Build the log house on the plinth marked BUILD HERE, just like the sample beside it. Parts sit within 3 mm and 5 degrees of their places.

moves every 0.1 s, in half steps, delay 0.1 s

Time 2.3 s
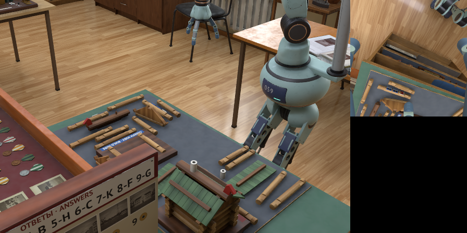C532 R535680708500600500562500421142t500418647i571541647m429541647e611578702

hold
B500499502
B501497508
B502495516
B503492524
B503489531
B504487539
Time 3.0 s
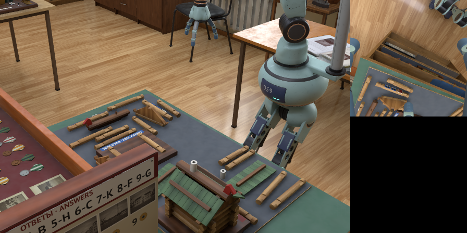C532 R532680704500600500566500425142t500418647i571541647m429541647e608578702

B505485545
B506482551
B507480558
B508479563
B509478567
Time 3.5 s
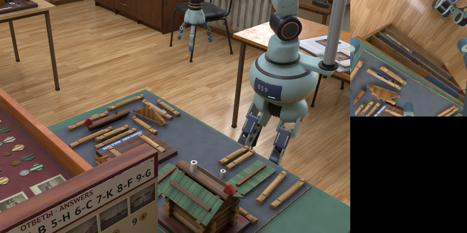C532 R526680689500600500580500439142t500418647i571541647m429541647e600578702

B509476572
B510475576
B510474579
B510473579
B511473582
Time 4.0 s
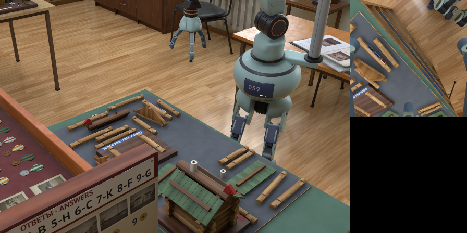C532 R522680665500600501593500464142t500418647i571541647m429541647e589578698

B511473582
B510473582
B510473581
B510474578
B510475575
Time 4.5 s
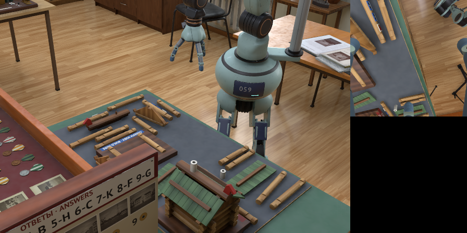C532 R525680638500600501600500495142t500418647i571541647m429541647e580578691

B509475573
B508477568
B508479562
B507481557
B506483552
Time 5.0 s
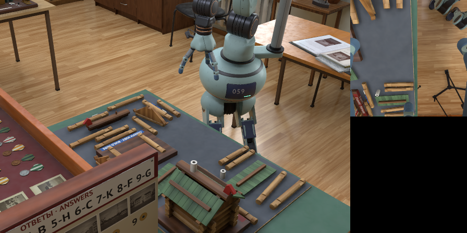C532 R534680618500600500598500521142t500418647i571541647m429541647e573578683

B505485546
B505487539
B504489532
B503491525
B502494517
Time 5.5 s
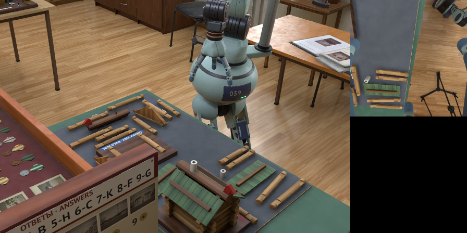C532 R542680607500600501593500536142t500418647i571541647m429541647e571578678

B501497508
B500499503
hold
B500500502
B500499504
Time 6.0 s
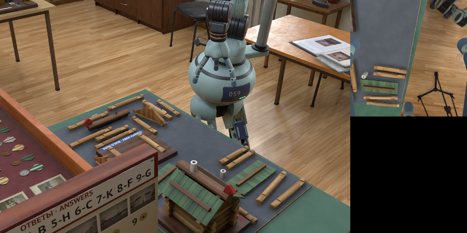C532 R544680605500600500592500538142t500418647i571541647m429541647e571578677

B501498506
B501497508
B501496509
B501496510
B501496511
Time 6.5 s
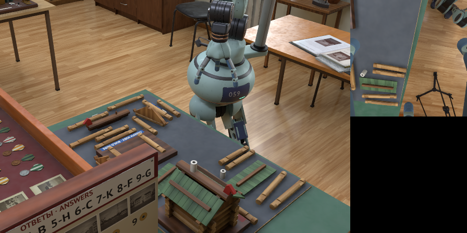C532 R545680604500600500591500541142t500418647i571541647m429541647e570578676

B501496513
B501496514
B502495514
B502495515
B502495516
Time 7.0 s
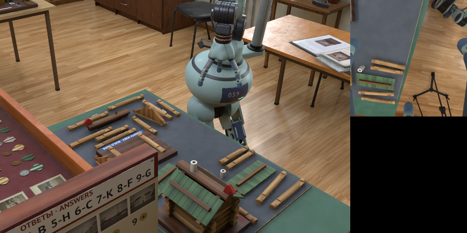C532 R549680601500600500589500546142t500418647i571541647m429541647e569578674

B502494516
B502494516
B502494517
B502494518
B502494518
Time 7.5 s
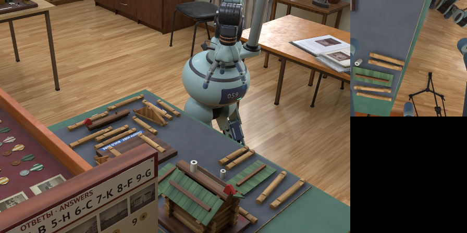C532 R553680597500600500586500551142t500418647i571541647m429541647e569578672

B501494517
B501494517
B502495517
B502495516
B502495516
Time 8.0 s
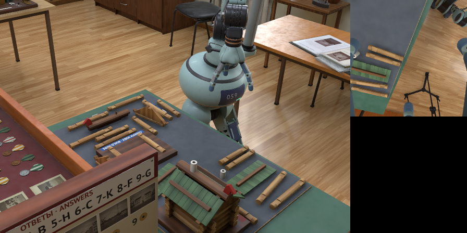C532 R557680594500600500582500557142t500418647i571541647m429541647e568578669

B502495515
B502495514
B501495513
B501496512
B501496511
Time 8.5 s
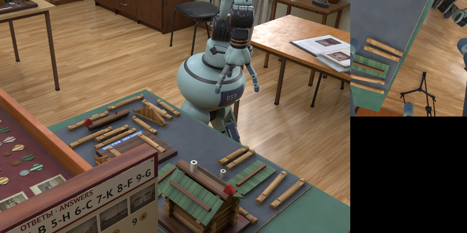C532 R561680591500600500579500561142t500418647i571541647m429541647e568578667

B501497510
B501497508
B501498507
B501498505
B500499504
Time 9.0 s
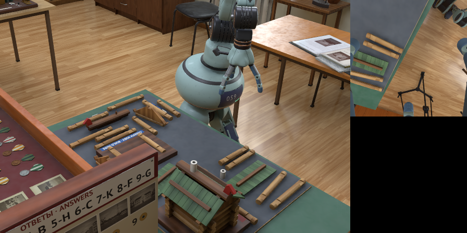C532 R564680589500600500577500564142t500418647i571541647m429541647e568578666

hold
B500499501
hold
hold
hold
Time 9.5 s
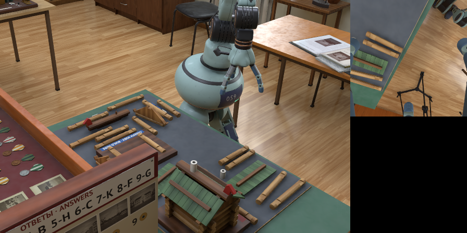C532 R564680589500600500577500564142t500418647i571541647m429541647e568578666

hold
hold
hold
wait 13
R476500503500504500500t500511500i491495500m509495500
R444500506500510500500t500512500i490494500m510494500
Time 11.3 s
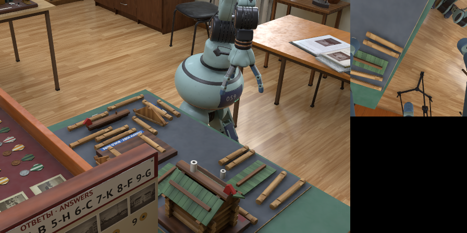C532 R563680589500600500577500564142t500419647i570541647m430541647e567578666

R412504511500522500500t500511500i491495500m509495500
R389512512500530500500t500507499i491495499m509495499
R376518514500536500500t500506500i491495500m509495500
R375522516499536502500t500505500i491495500m509495500
R375526516501538503500t500506500i490494500m510494500
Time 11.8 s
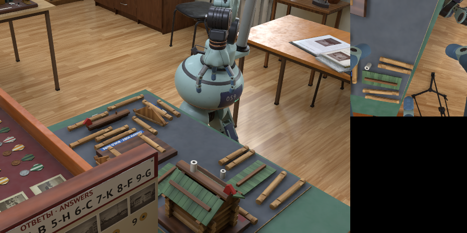C532 R536683592501600500591499543111t500435647i554531647m446531647e560579663

R376526514501538503500t500507500i490494500m510494500
R376528514499538502500t500508500i490494500m510494500
R376528514499538502500t500508500i490494500m510494500
R375530516501538503500t500508500i490494500m510494500
R375532516501538503500t500508500i489494500m511494500
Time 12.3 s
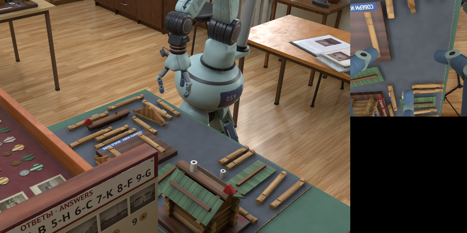C532 R502690596501600500600499508081t500446647i540523647m460523647e545584654

R376532514499538502500t500508500i489494500m511494500
R376530514500538500500t500511500i489494500m511494500
R376532514502536501500t500512500i495497500m505497500
R378532515501536503500t500512500i496497500m504497500
R376532514499538502500t500512500
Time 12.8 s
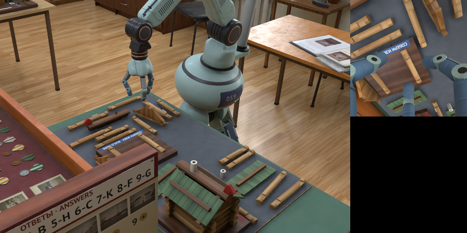C532 R468699601501600501596499473050t500462647i526515647m474515647e523595648

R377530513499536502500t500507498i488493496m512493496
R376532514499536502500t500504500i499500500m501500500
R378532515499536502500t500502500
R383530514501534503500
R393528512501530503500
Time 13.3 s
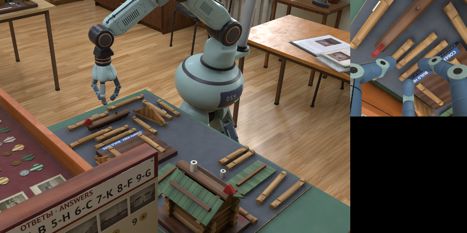C532 R434707605501600500581499442038t500471646i523513647m477513647e500614647

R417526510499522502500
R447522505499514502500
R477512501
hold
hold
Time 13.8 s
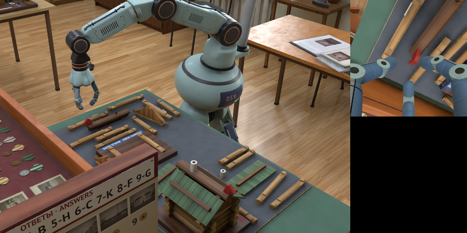C532 R418712607500600500572500430040t500472646i524514647m476514647e491626648

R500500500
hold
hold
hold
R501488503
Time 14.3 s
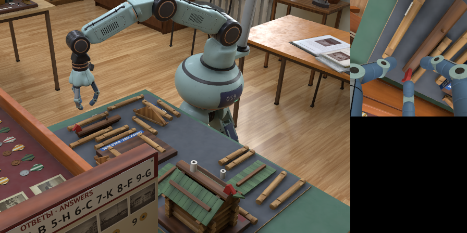C532 R418712607500600500572500430040t500472646i524514647m476514647e491626648

R501482507500502500500
R502502517
R503530529501504498500
R500554537501506498500
R503568540502506501500
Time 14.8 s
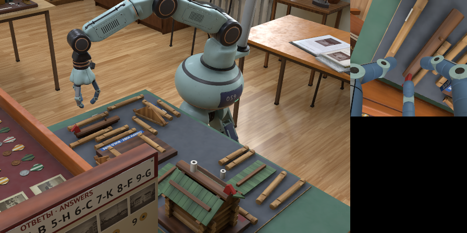C532 R418715611500600500570500429040t500472646i524514647m476514647e490624650

R502562533
R501542519500502500500
R501522507
hold
R502500501
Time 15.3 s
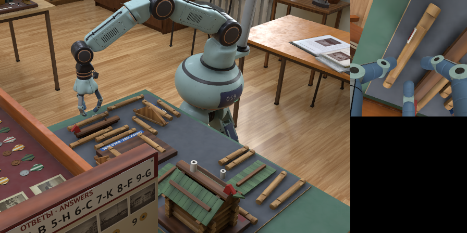C532 R419727617500600501568500427040t500472646i524514647m476514647e489626650

hold
R500502500
R500518500
R501536498502500501500
R500546500
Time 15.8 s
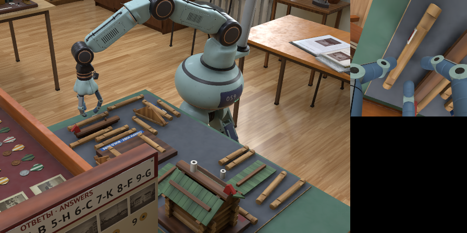C532 R419729617500600501568501427040t500472646i524514647m476514647e488628650

R500544500
R500536500
R500524500
R500514500
R500508500
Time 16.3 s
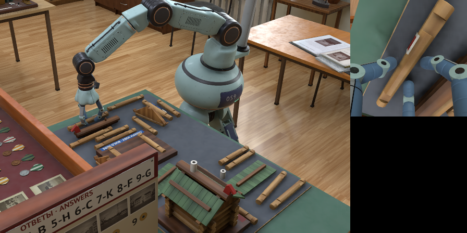C532 R419739617500600502568501427040t500472646i524514647m476514647e486632649

hold
hold
hold
Rt500505500i495497500m505497500
hold
Rt500505500i495497500m505497500
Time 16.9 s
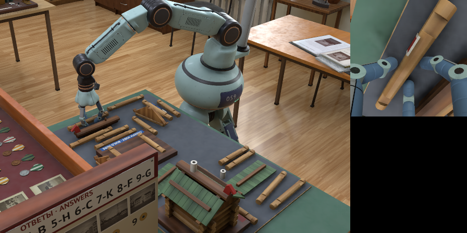C532 R419740617500600501568501427033t500476646i521512647m479512647e486633649

Rt500505500i496498499m504498499
Rt500502499i496498498m504498498
Rt500506497i492495496m508495496
Rt500509496i488492494m512492494
Ri490493495m510493495
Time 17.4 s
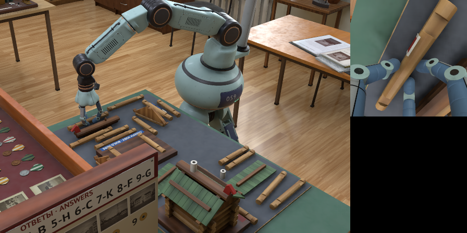C532 R419740617500600501568501427021t500478646i514510645m486510645e486633649

R503486499t500509496
R508462493t500510496i495494497
R522436480
R540414460
R559414441502500501500
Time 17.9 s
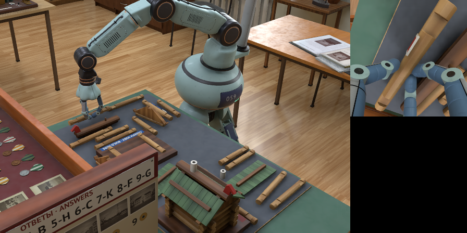C532 R424727613499600501568501427016t500478646i509509643m491509643e492624648

R574426427504500502500
R584450418
R588474414503500499500
R591498413502500501500
R591520413502500501500
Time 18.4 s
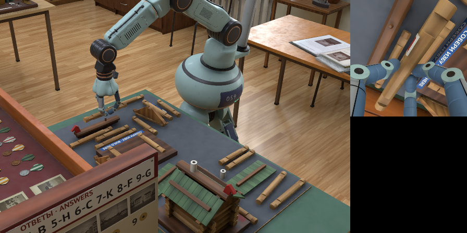C532 R447715591497600504568505427016t500478646i509509643m491509643e508614638

R585540419502502501500
R576560428502502501500
R557564445
R536556467500500500500
R518538485
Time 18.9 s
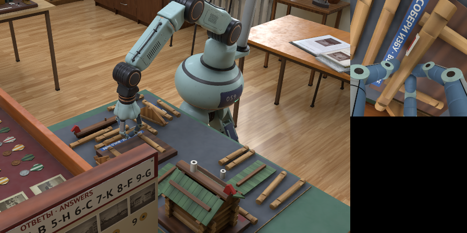C532 R465730574496600506567507426016t500478646i509509643m491509643e515622626

R505516496
hold
hold
hold
R499502502502500501500
R499506502504500502500
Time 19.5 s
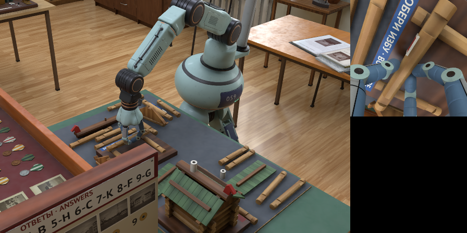C532 R465732573496600506567507426016t500478646i509509643m491509643e515624626

R500508500
R500510500
R498510499
R500508500
R500506500
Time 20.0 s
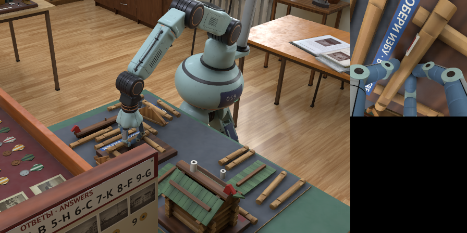C532 R465734573495600507567508426016t500478646i509509643m491509643e515625625

R500504500
R500502500
R500502500
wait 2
Rt500505498i499497499m502497499
Rt500499500i499500500m501500500
Rt500498500i502501500m498501500
Rt500496500i504502500m496502500
Rt500495500i510504502m490504502
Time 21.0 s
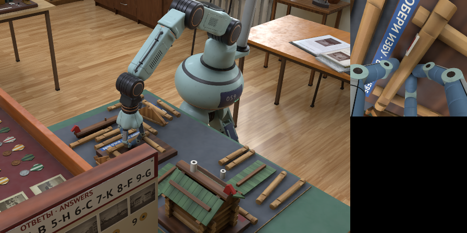C532 R465735573495600507567508426019t500475646i509510643m490510643e515626624

Rt500495500i512504503m489504503
Rt500499500m490502503
Ri506501502m494501502
R500490500i504501501m495501501
R500470500m495501501
